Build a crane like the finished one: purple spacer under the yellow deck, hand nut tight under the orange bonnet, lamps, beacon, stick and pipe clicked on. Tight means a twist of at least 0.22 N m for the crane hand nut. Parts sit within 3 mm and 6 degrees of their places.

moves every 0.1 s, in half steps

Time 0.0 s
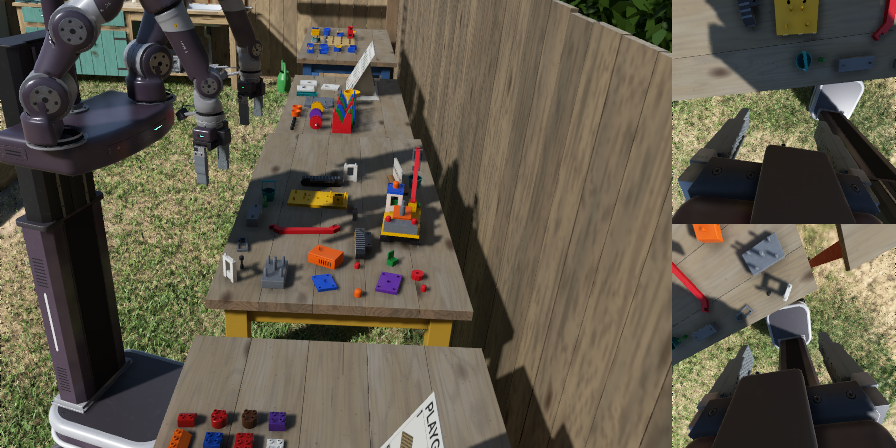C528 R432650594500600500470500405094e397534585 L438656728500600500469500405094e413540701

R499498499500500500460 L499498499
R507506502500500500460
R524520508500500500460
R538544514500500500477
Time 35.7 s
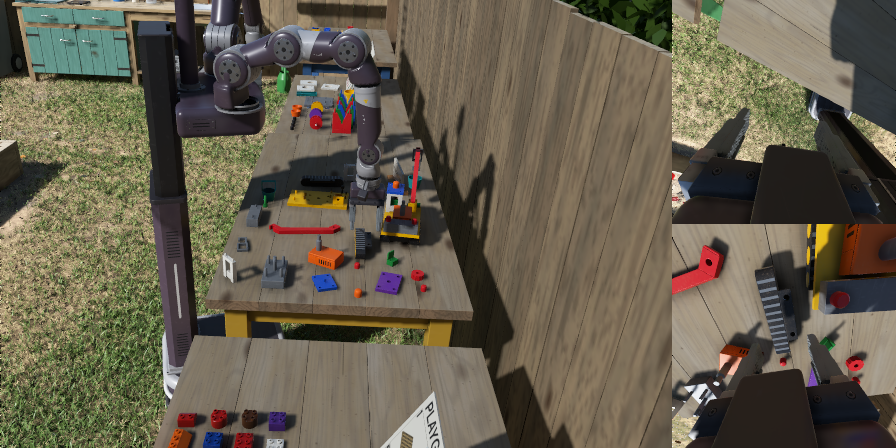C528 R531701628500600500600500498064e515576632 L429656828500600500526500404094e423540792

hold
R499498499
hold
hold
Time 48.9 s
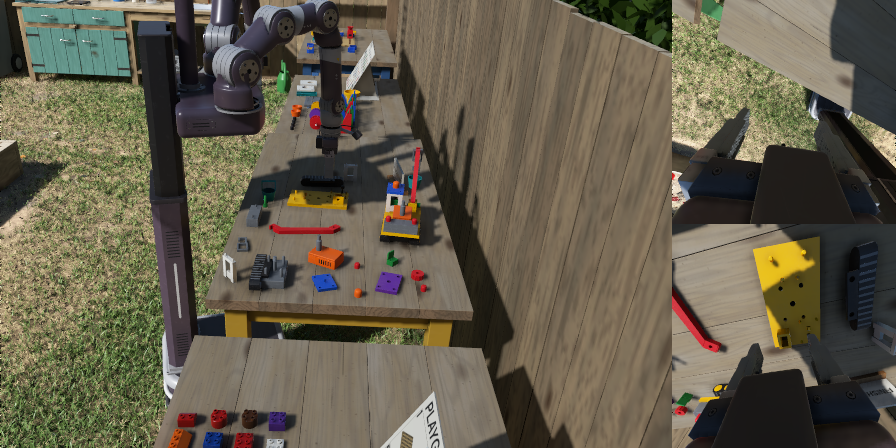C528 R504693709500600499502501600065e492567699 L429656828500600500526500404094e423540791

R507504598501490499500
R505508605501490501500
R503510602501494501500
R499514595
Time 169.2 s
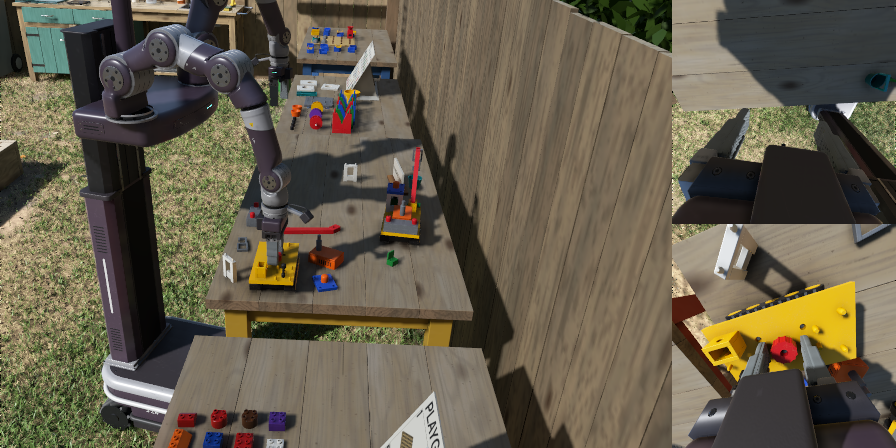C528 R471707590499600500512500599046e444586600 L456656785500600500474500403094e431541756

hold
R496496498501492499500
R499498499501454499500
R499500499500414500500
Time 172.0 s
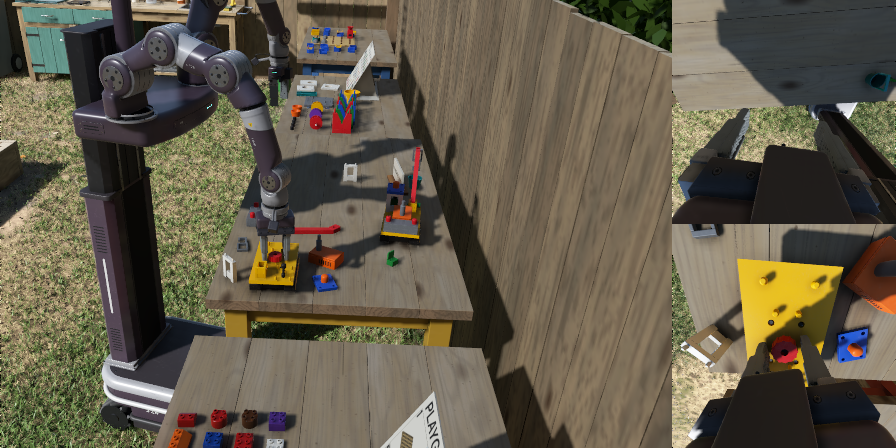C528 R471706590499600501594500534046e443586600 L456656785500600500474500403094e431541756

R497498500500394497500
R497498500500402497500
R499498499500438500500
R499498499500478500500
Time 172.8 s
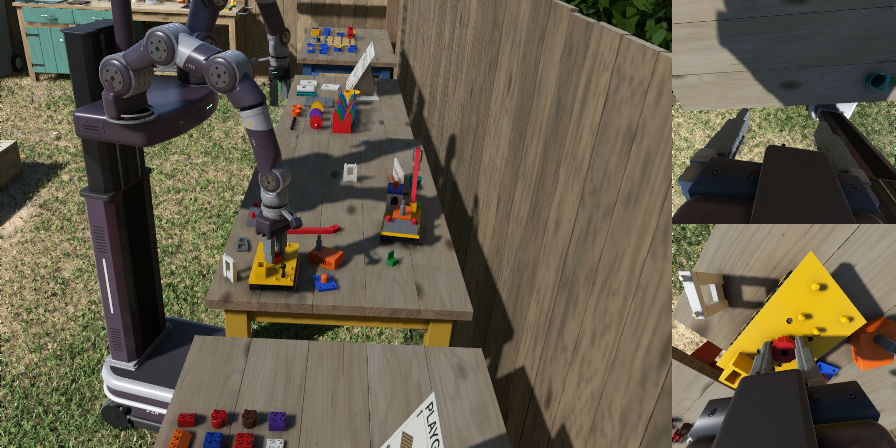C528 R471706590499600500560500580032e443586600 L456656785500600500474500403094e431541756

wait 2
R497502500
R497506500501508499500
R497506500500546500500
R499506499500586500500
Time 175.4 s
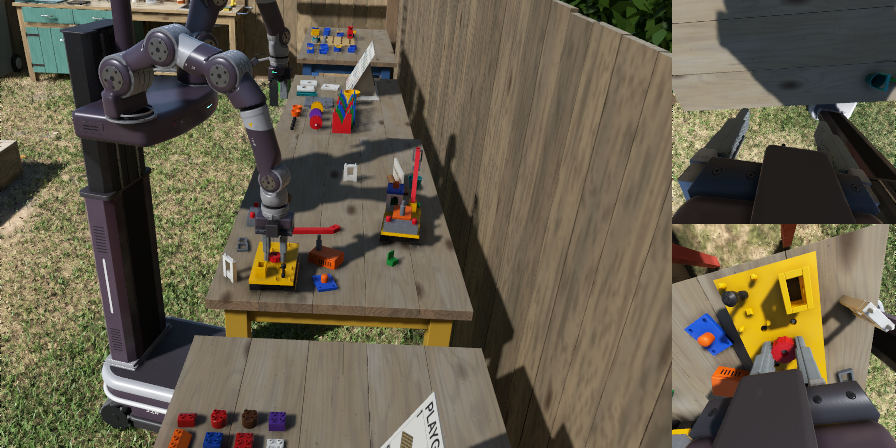C528 R471707590500600500401500516032e443586600 L456656785500600500474500403094e431541756

R497504500501610501500
R497504500501608501500
R497504500501610501500
R497504500501610501500
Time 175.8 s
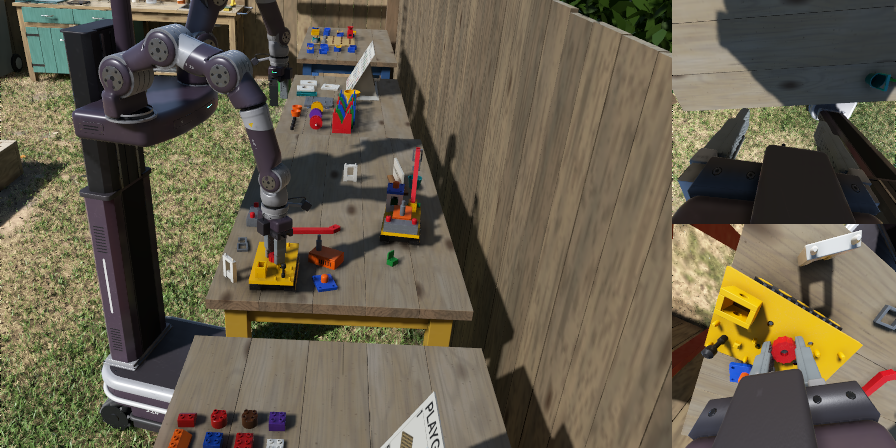C528 R471707590500600500445500583032e444586600 L456656785500600500474500403094e431541756

R497504500501610501500
R497504500501602501500
R497504500501562501500
R497504500503522500500
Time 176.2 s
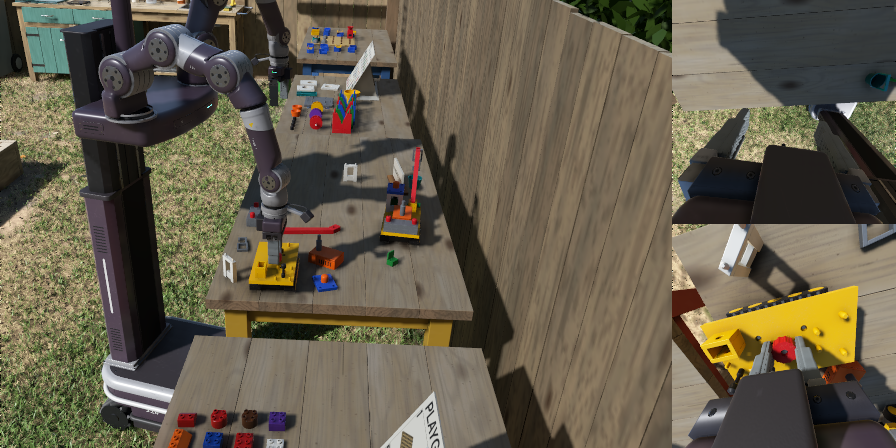C528 R471707590500600500509500600032e444586600 L456656785500600500474500403094e431541756

hold
hold
R497502500
R497498500501502501514
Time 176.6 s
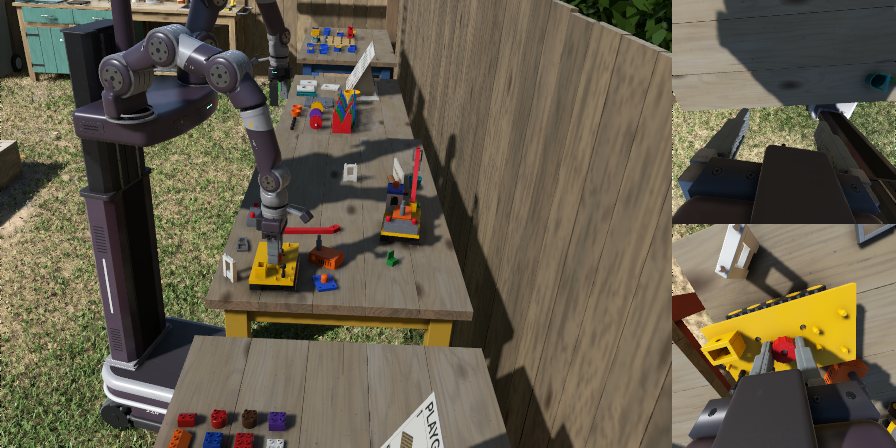C528 R471707590500600500511500599032e444586600 L456656785500600500474500403094e431541756

hold
hold
R497498500501500499500
R497498500501492499500
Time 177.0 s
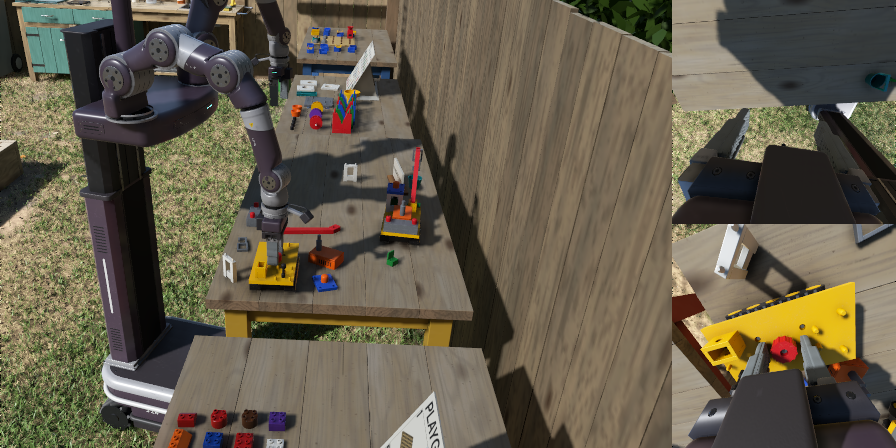C528 R471707590500600500511500599046e444586600 L456656785500600500474500403094e431541756

R497500500501454499500
R499500499500414500500
R499498499500396500500
R499498499501392499500
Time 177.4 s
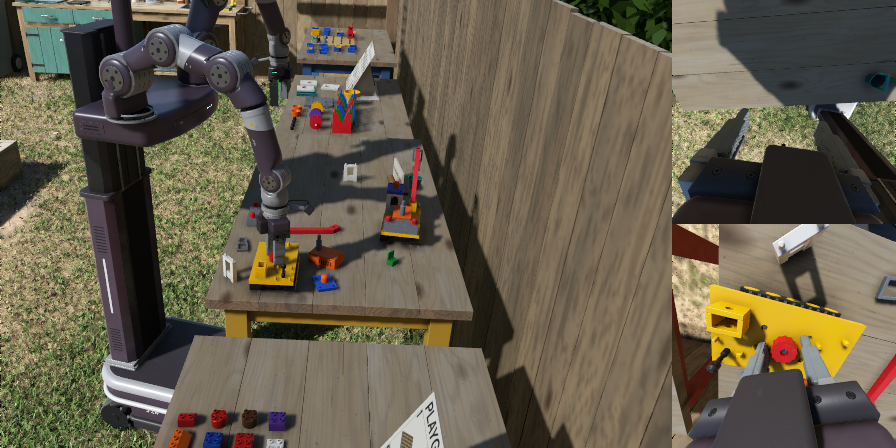C528 R471707590500600500449500586046e444586600 L456656785500600500474500403094e431541756

R497500500501392499500
R497500500501392499500
R499498499501394499500
R499498499501394499500
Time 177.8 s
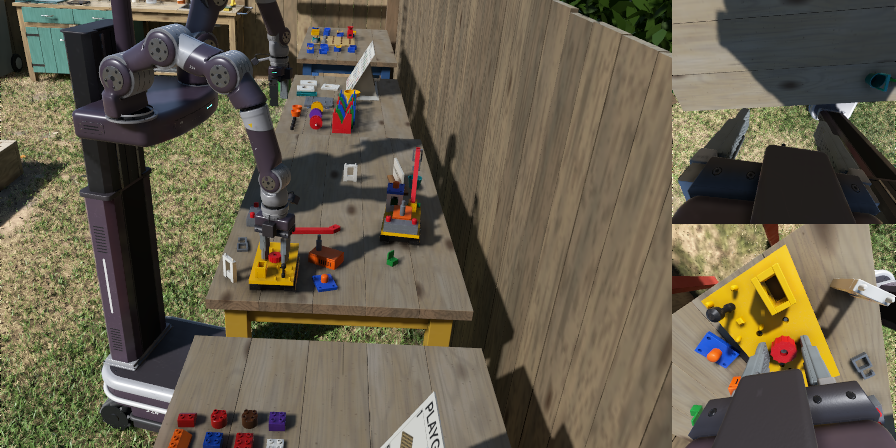C528 R471707590500600501402500521046e443586600 L456656785500600500474500403094e431541756

R499498499501392499500
R499498499499392499500
R497500500499392499500
R497500500500394500500
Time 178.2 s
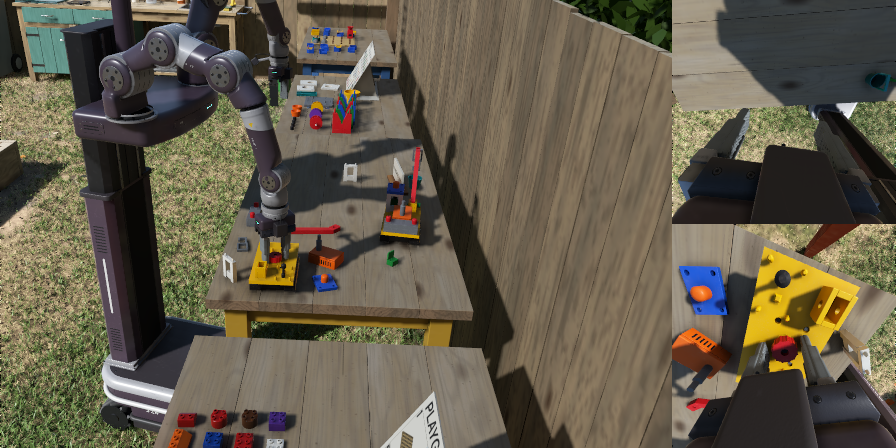C528 R471707590500600500418500442046e443586600 L456656785500600500474500403094e431541756

R496498498503394500500
R496498498501394499500
R499500499501392499500
R497500500500392500500
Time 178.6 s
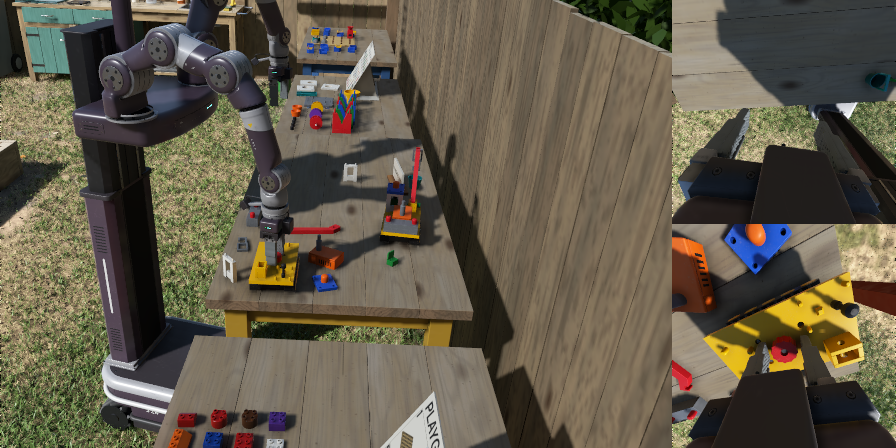C528 R471707590500600501486501401046e443586600 L456656785500600500474500403094e431541756

R497498500499392499500
R499498499500392497500
R499500499500392500500
R497500500500394500500
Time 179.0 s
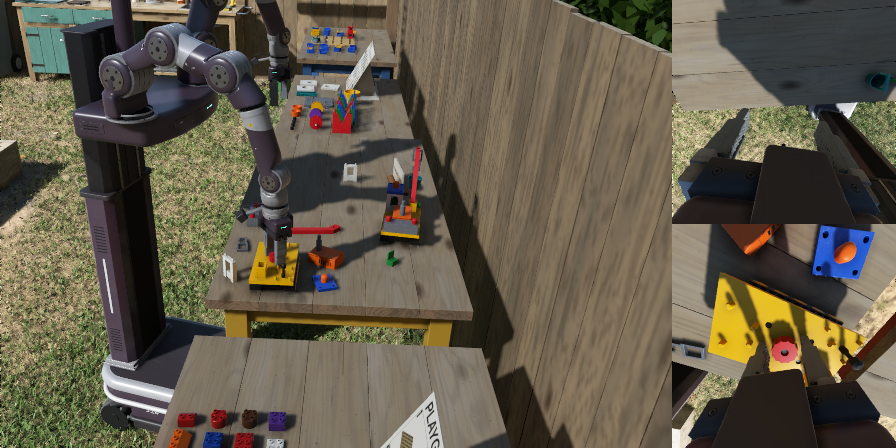C528 R471707590500600500564500423046e443586600 L456656785500600500474500403094e431541756

R497498500501394499500
R499498499501392499500
R499498499500392500500
R499498499499394499500
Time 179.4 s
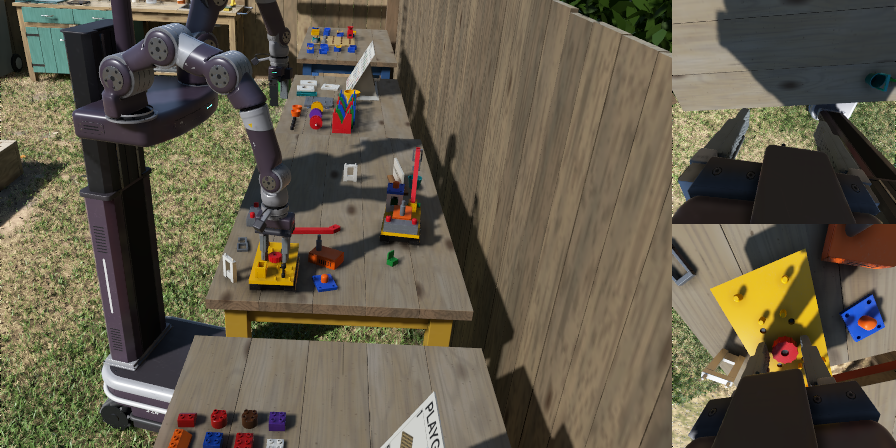C528 R471707590499600500600501494046e443586600 L456656785500600500474500403094e431541756

R499498499500394497500
R499498499501392499500
R499500499501392499500
R499500499501400499500
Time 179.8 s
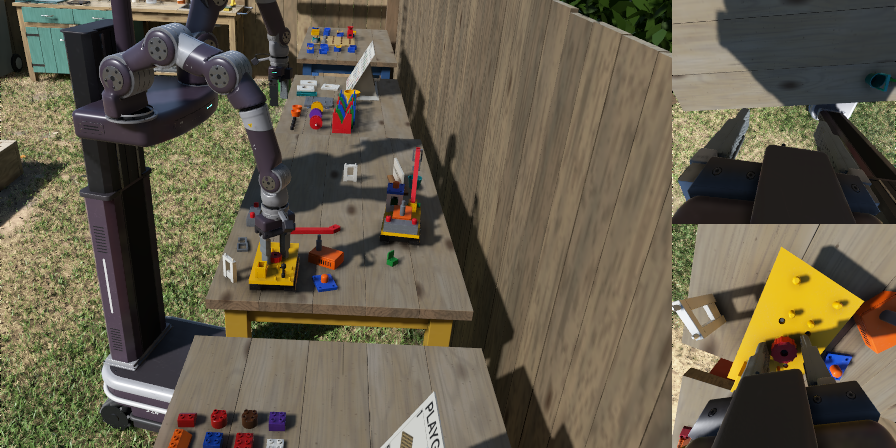C528 R471707590500600501573500569046e443586600 L456656785500600500474500403094e431541756

R496498498500440500500
R497498500500480500500
hold
R499498499500500500460
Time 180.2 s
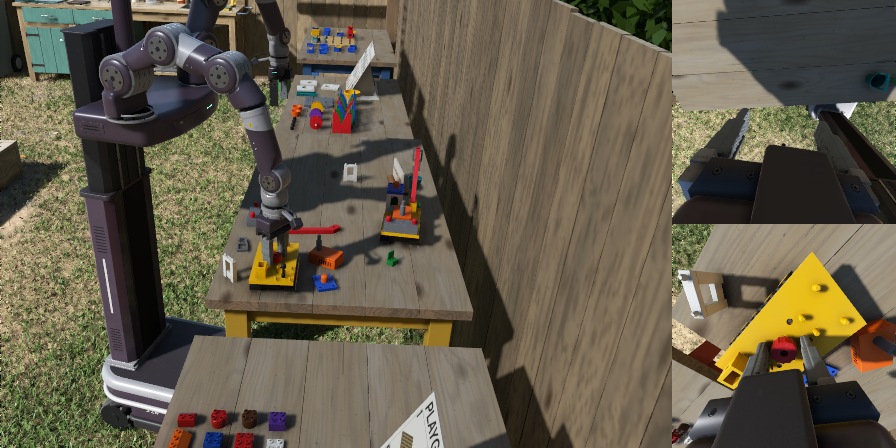C528 R471707590499600501559500581041e443586600 L456656785500600500474500403094e431541756

R499498499500500500460
R499498499500500500468
hold
R499500499
R499502499
R499506499499508499500
R499506499500546500500
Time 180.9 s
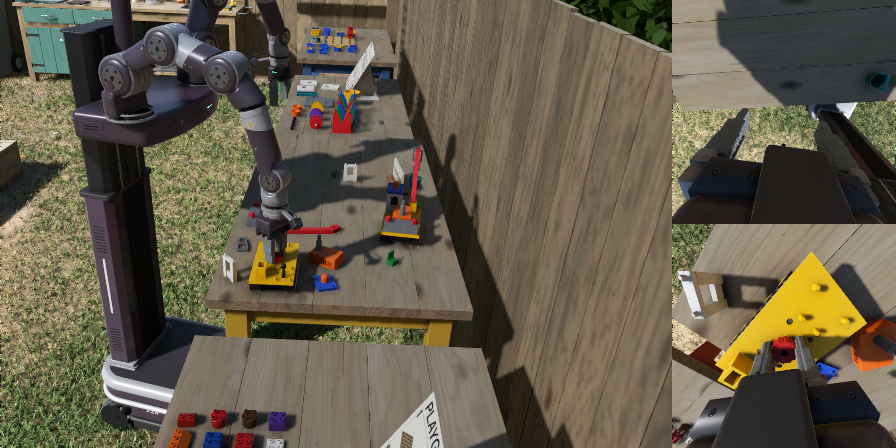C528 R471707590500600500561500579032e443587600 L455656785500600500474500403094e431541756

R499506499500586500500
R497506497500606500500
R497506497499610501500
R497506497499608501500
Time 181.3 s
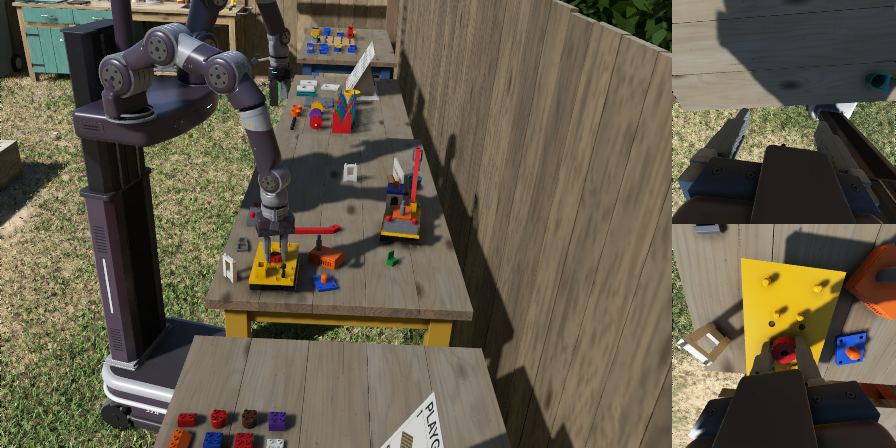C528 R471707590500600501598500519032e443587600 L456656785500600500474500403094e431541756

R496506498499608501500
R496506498500610503500
R496506498500610503500
R496506498500610503500
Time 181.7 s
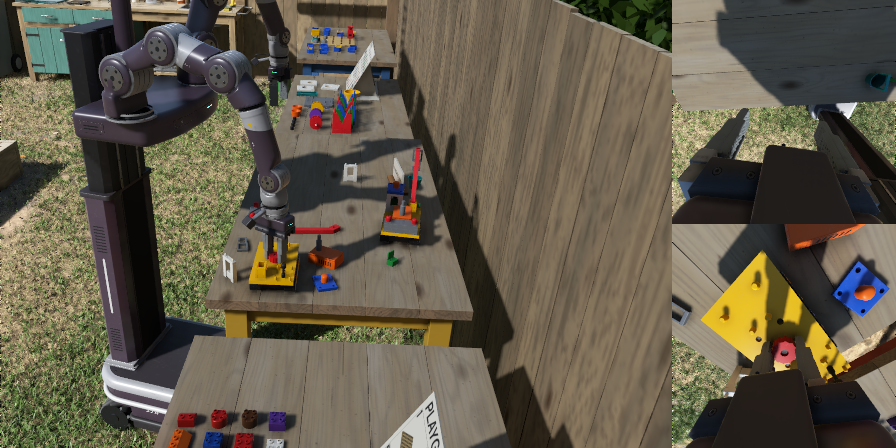C528 R471707590501600500581500441032e443586600 L456656785500600500474500403094e431541756

R496506498500610503500
R496506498500608503500
R496506498501608504500
R494506500501608504500
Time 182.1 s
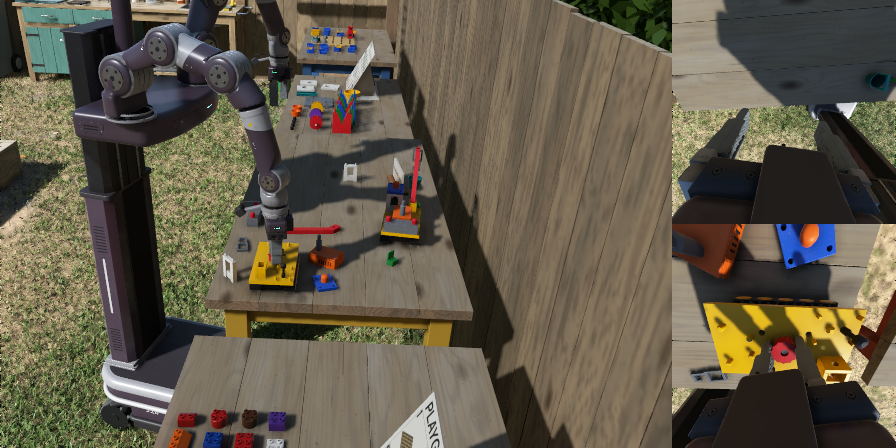C528 R471707590501600500512500401032e443586600 L456656785500600500474500404094e431541756

R494506500501608501500
R494506500501610501500
R494506500503610503500
R494506500501608501500
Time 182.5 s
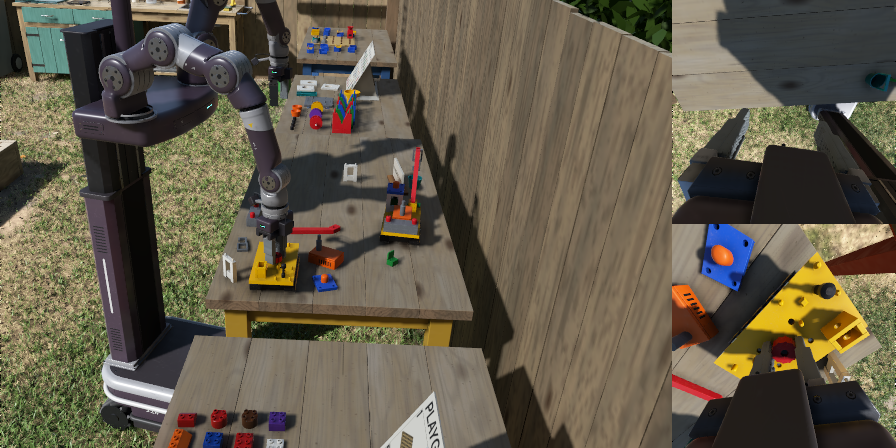C528 R471707590500600500435500424032e443586600 L456656785500600500474500403094e431541756

R496506501501610501500
R496506501501610501500
R496506501501608501500
R496504501501610501500
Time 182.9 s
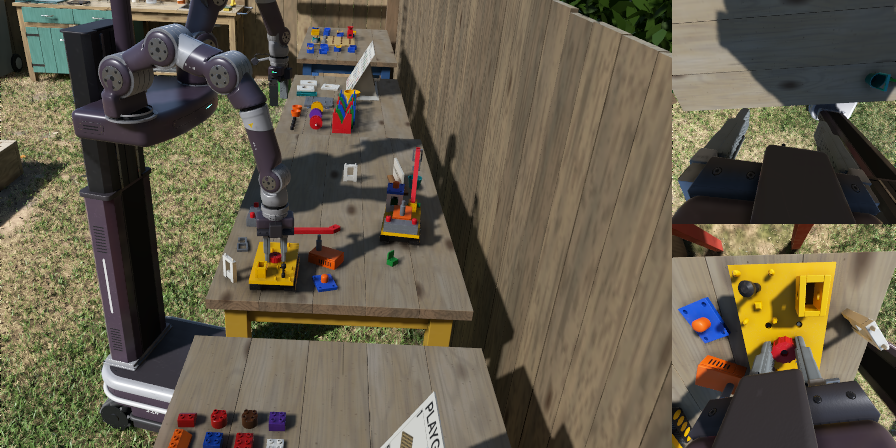C528 R471707590500600499400500495032e443586600 L455656785500600500474500404094e431541756

R496504501501610501500
R496504501501610501500
R497504500501608501500
R497504500501608501500
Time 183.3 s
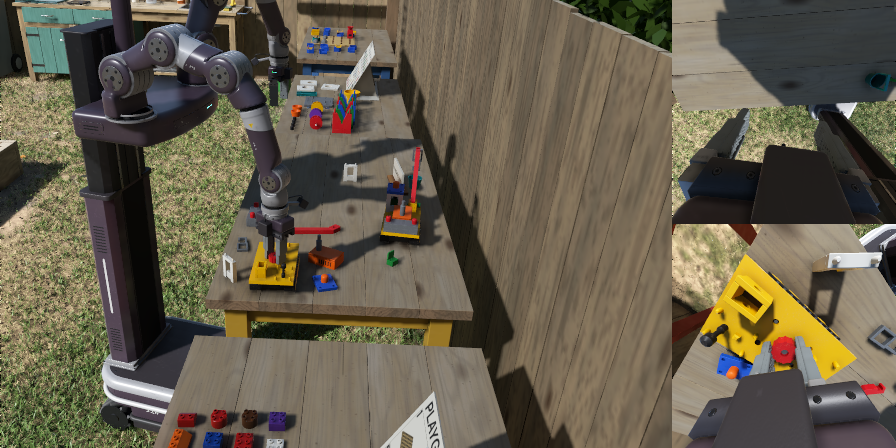C528 R471707590500600500429500570032e443586600 L456656785500600500474500403094e431541756

R497504500501610501500
R497504500501608501500
R497504500501600501500
R497504500501564501500
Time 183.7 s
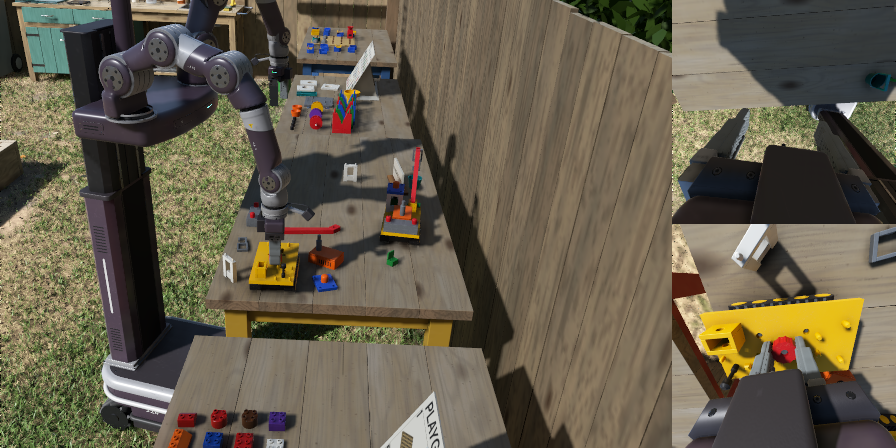C528 R471707590500600500500500600032e443586600 L456656785500600500474500403094e431541756

R497504500501524501500
hold
hold
R497502500
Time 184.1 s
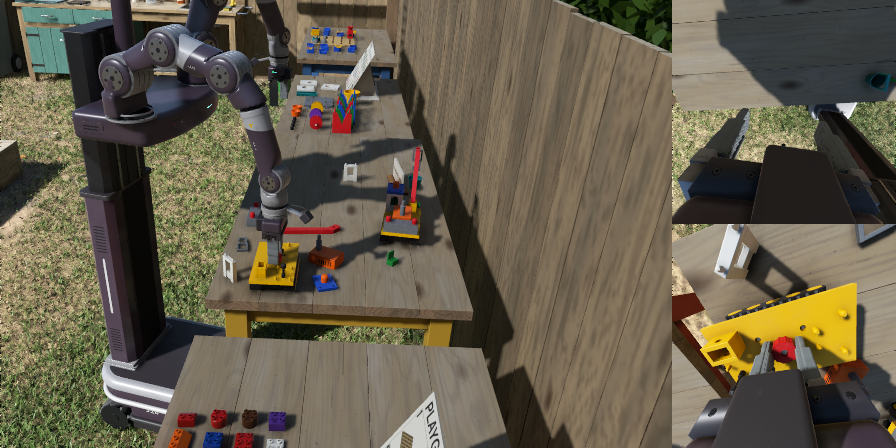C528 R471707590500600500511500599032e444587600 L456656785500600500474500403094e431541756

R497500500503500500514
hold
hold
R497498500500500500500
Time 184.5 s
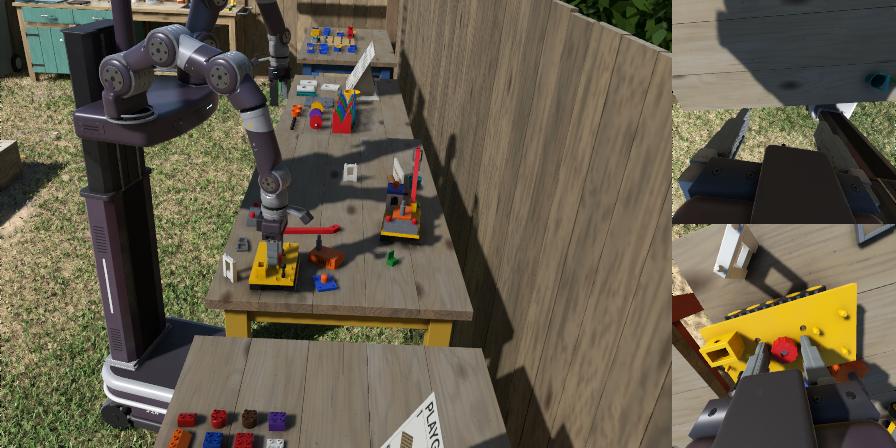C528 R471707590500600501511499599046e443587600 L456656785500600500474500404094e431541756

R497496500500494500500
R497498500500456500500
R499498499500414500500
R499500499501396499500
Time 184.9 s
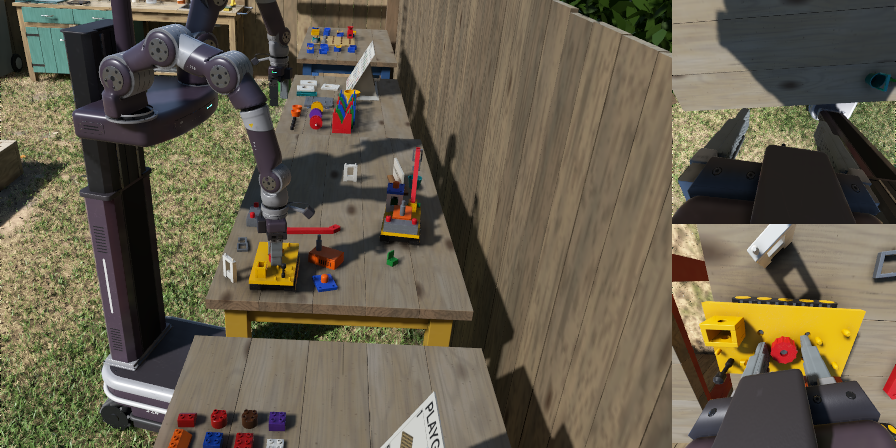C528 R471707590500600500467500594046e443586600 L456656785500600500474500403094e431541756

R499500499501392499500
R496500498501392499500
R497498500501392499500
R499498499501392499500
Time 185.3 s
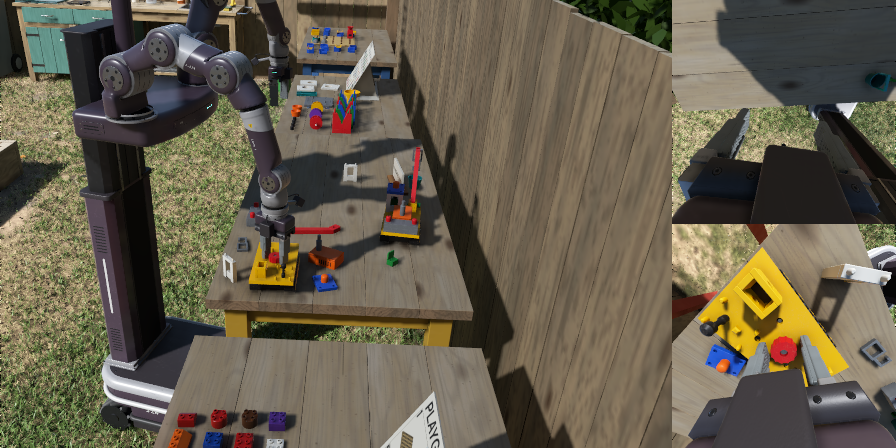C528 R471707590500600501408500540046e443586600 L456656785500600500474500403094e431541756

R499498499500394500500
R497500500500394500500
R497500500501392499500
R497498500501392499500
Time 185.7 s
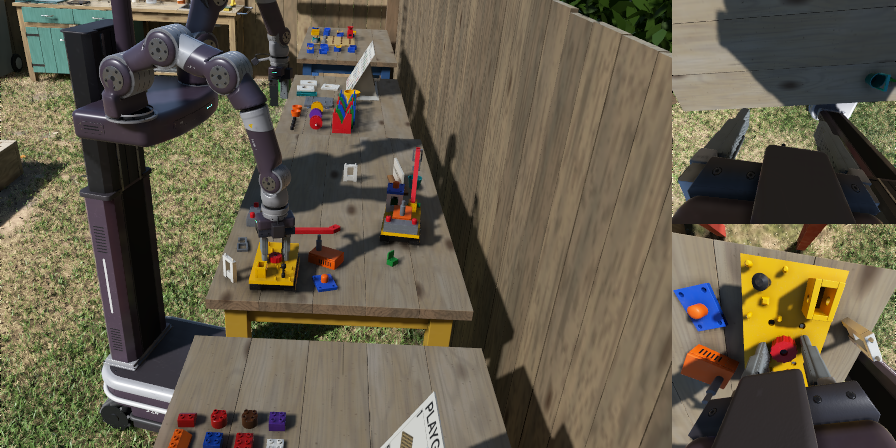C528 R471707590500600501408500460046e443587600 L456656785500600500474500403094e431541756

R499498499501392499500
R499500499501392499500
R497500497501394499500
R497498500499394499500
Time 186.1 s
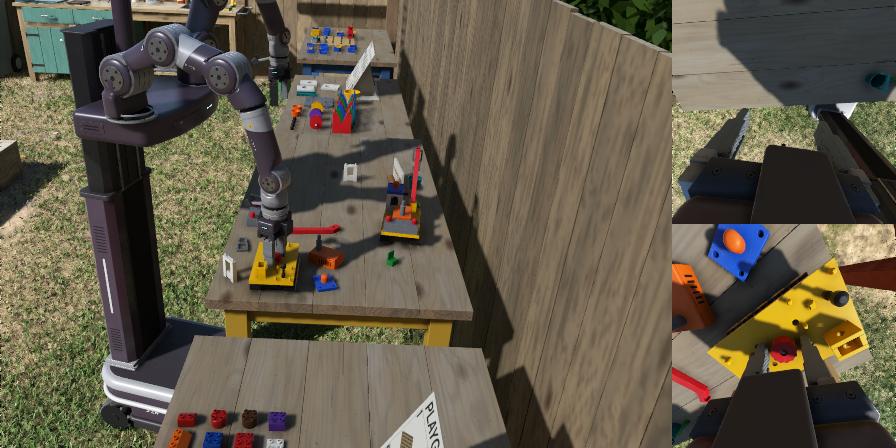C528 R471707590500600501467501406046e443587600 L456656785500600500474500403094e431541756

R497498500499394499500
R499498499501392499500
R499498499501392499500
R499500499500394500500
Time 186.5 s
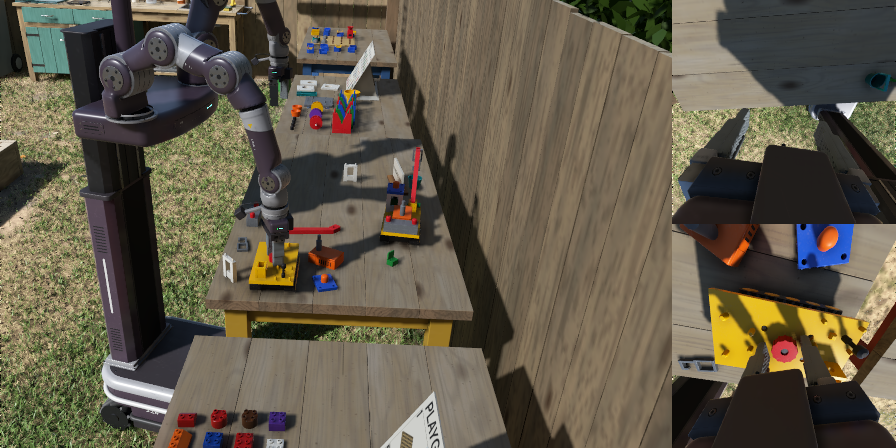C528 R471707590500600501547501411046e443587600 L456656785500600500474500403094e431541756

R499500499500392500500
R499498499501392499500
R497498500501392499500
R497498500500392497500
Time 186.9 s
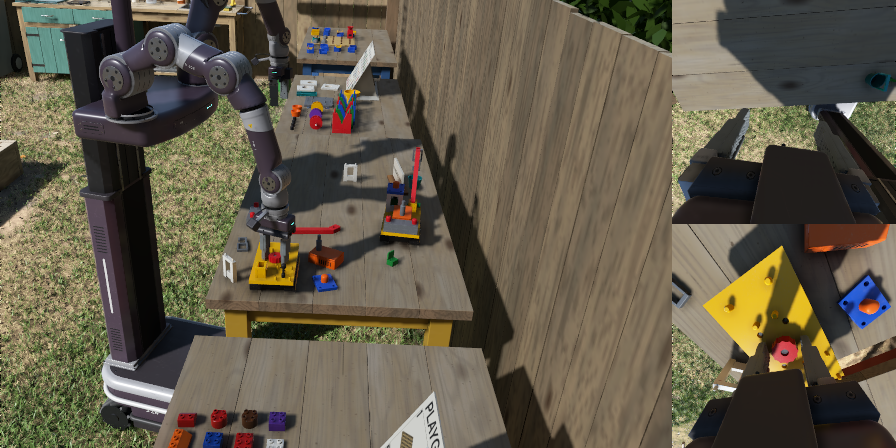C528 R471707590500600501597501474046e443587600 L456656785500600500474500403094e431541756

R497498500500394497500
R496500498500394500500
R499500499500394500500
R499498499501392499500
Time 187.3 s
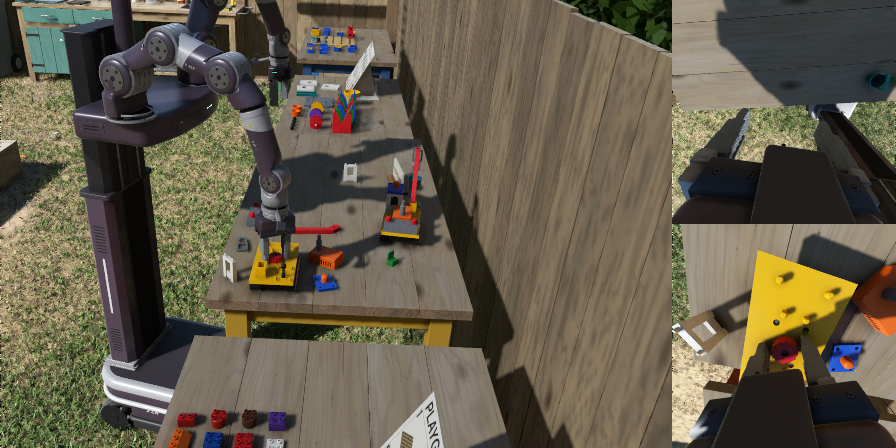C528 R471707590499600500585500553046e443587600 L456656785500600500474500403094e431541756

R497498500501400499500
R497498500501438499500
hold
R497500497500498500500
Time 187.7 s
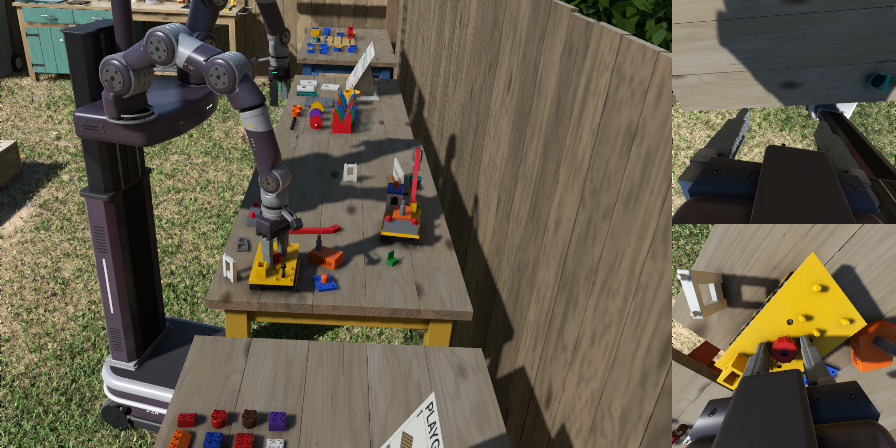C528 R471707590500600501559500581046e443587600 L456656785500600500474500403094e431541756

R497500497499500499460
R499498499499500499460
R497498500500500500460
R497498500500500500490
R497498500500500500490
R497502500500500500490
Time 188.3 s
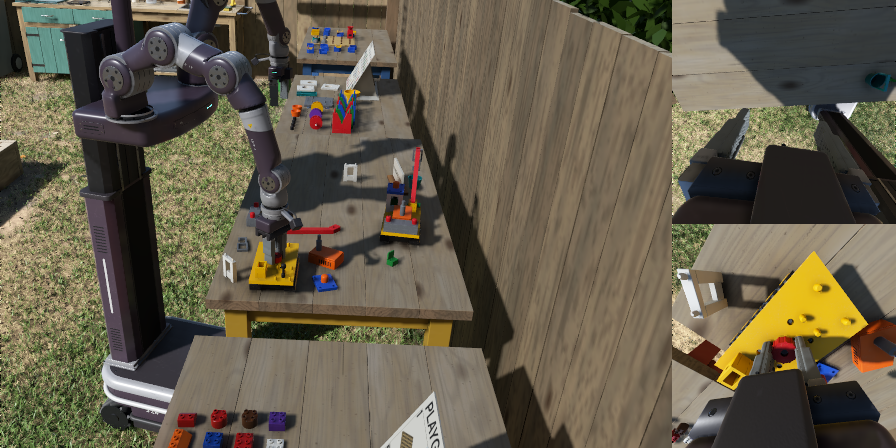C528 R470707590500600500559500581032e443587600 L456656785500600500474500403094e431541756

R499506499500508500500
R499506499500546500500
R499506499500586500500
R499506499500606500500
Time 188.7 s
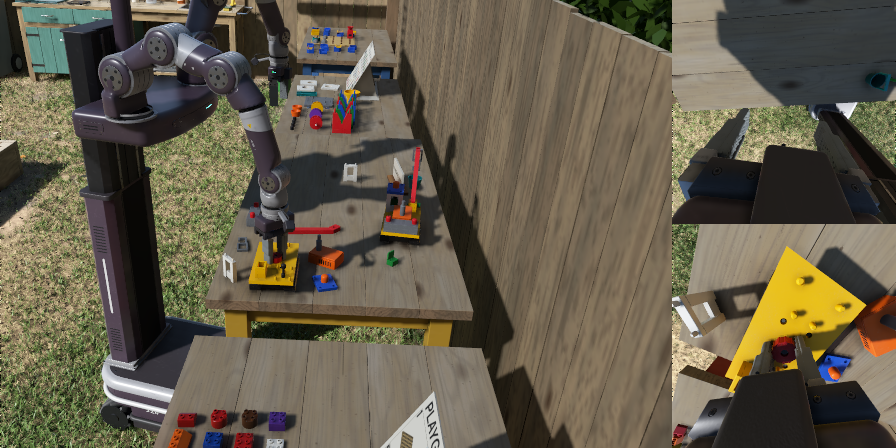C528 R471707590500600500582500557032e443587600 L455656785500600500474500403094e431541756

R499506499501610501500
R497506500500610503500
R497506500500608503500
R497506500501608501500
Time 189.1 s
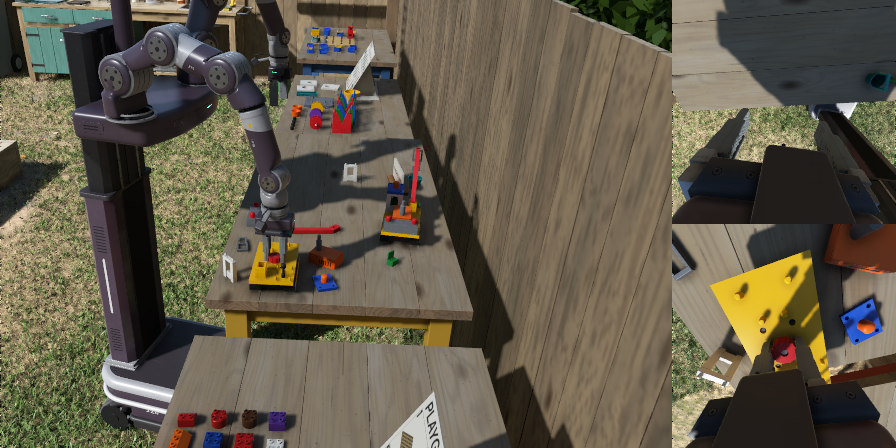C528 R471707590500600500598500479032e443587600 L455656785500600500474500403094e431541756

R497506500500610503500
R497506500500610503500
R496506498501608501500
R496506498501610501500
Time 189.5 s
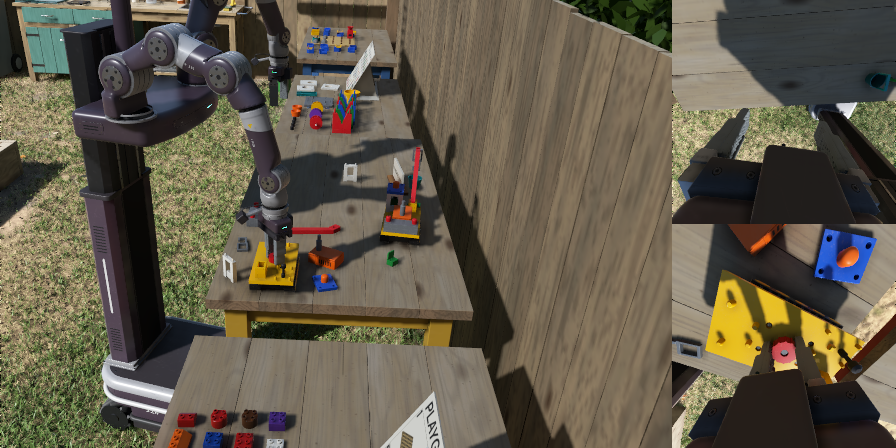C528 R471707590501600500551499414032e443587600 L456656785500600500474500403094e431541756

R497506500503610503500
R497506500503608503500
R496504501501608501500
R496504501501608501500
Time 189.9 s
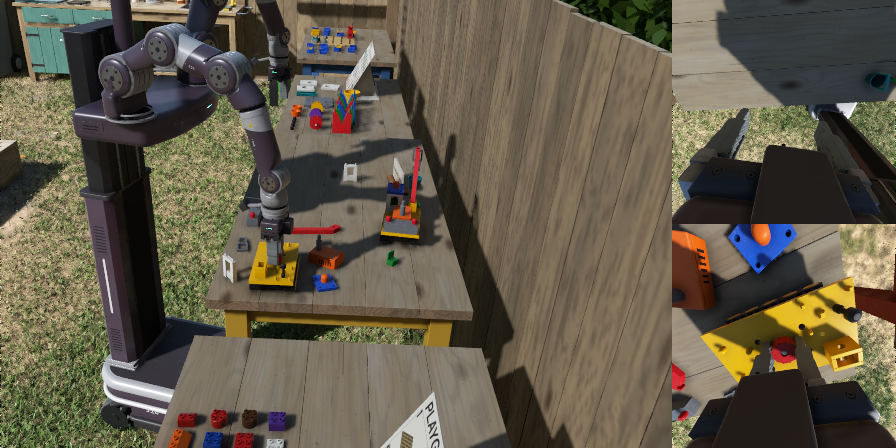C528 R471707590501600499471500404032e443587600 L456656785500600500474500403094e431541756

R496504501503608503500
R496504501501610501500
R496504501501610501500
R496504501501610501500
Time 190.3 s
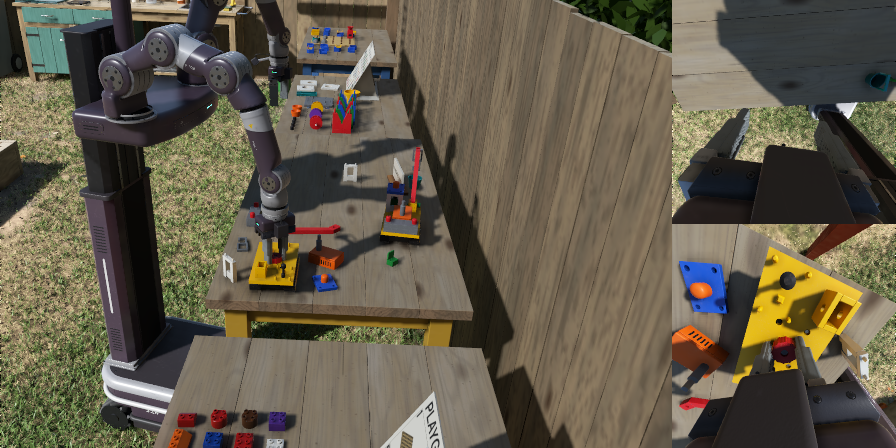C528 R471707590500600500410500456032e443587600 L456656785500600500474500403094e431541756

R496504501501610501500
R496504501501608501500
R497504503501608501500
R499504501501610501500
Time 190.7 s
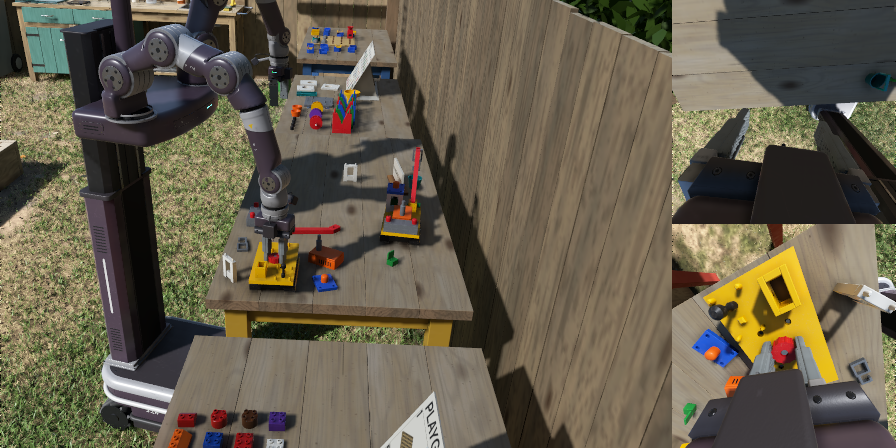C528 R471707590500600500407500536032e443587600 L456656785500600500474500403094e431541756

R499504501501610501500
R499504501501608501500
R499504501501608501500
R499504501501610501500
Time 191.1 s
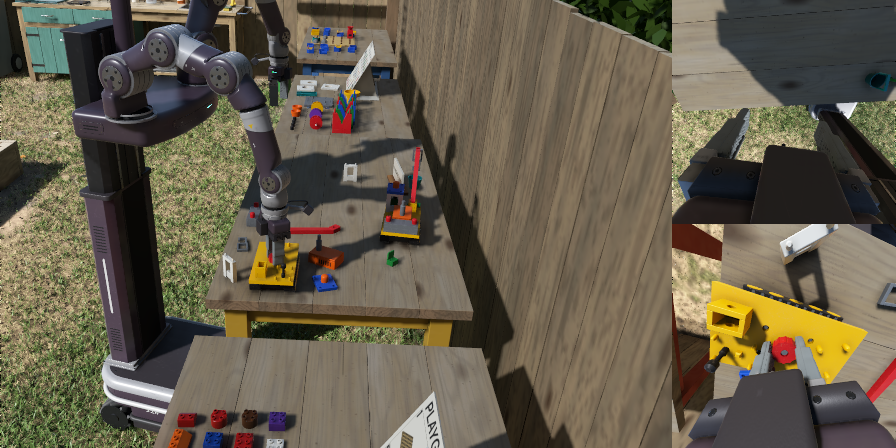C528 R471707590500600500462500593032e443587600 L455656785500600500474500403094e431541756

R497504500500602500500
R497504500500564500500
R497504500501522501500
hold
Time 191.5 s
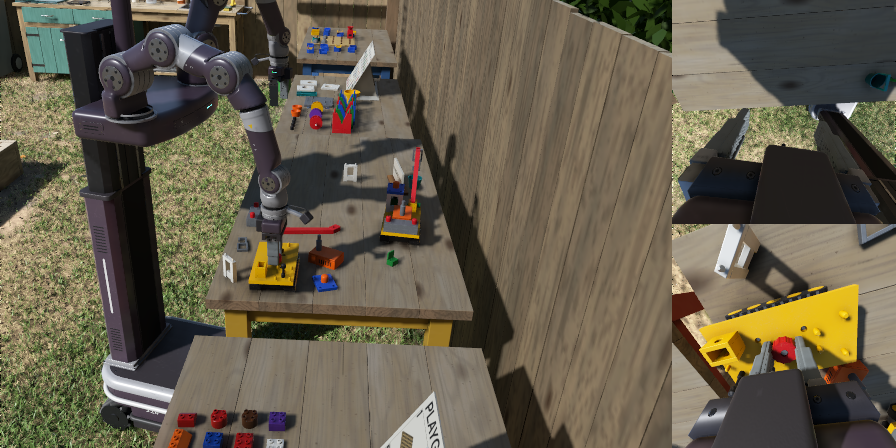C528 R471708590500600500510500599032e443587600 L456656785500600500474500403094e431541756

hold
R497500500
R497498500501500501514
hold
